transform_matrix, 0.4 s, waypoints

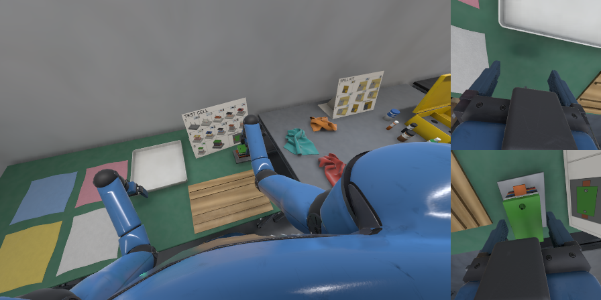R 596 -310 897, 0 0 -100, 100 -7 0, 76. L 465 336 907, 0 0 -100, -1 -100 0, 94. Base. Head -17 54. Camera 100 -22 1657, 55 -17 -81, -30 -95 0
right matrix: 0.071 0.997 0.005 0.596 0.997 -0.071 0.001 -0.310 0.001 0.004 -1.000 0.897; gripper: 0.076
left matrix: 1.000 -0.010 0.002 0.465 -0.010 -1.000 0.000 0.336 0.002 0.000 -1.000 0.907; gripper: 0.094
base: 0.000 0.000 0.000
head: -0.302 0.951

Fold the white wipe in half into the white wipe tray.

right matrix: 0.071 0.997 0.006 0.593 0.997 -0.071 0.000 -0.307 0.001 0.006 -1.000 0.923
left matrix: 0.991 -0.132 0.001 0.454 -0.132 -0.991 0.000 0.335 0.001 0.000 -1.000 0.907; gripper: 0.090
head: -0.303 0.951
